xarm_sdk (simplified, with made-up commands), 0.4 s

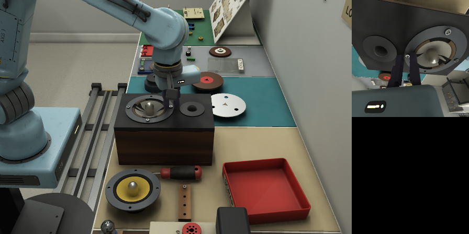R 522 -82 145, 0 0 -100, -93 -36 0, 15. Base. Camera 570 -805 641, -3 80 -60, 100 4 -1
arm.set_servo_cartesian([522.0, -81.7, 144.9, -179.8, -0.1, -68.6])
arm.set_gripper_position(174)
base.move(0.0, 0.0, 0.0)

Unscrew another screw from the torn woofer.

arm.set_servo_cartesian([522.0, -77.0, 144.6, -179.9, 0.1, -116.1])
base.move(0.0, 0.1, 0.0)
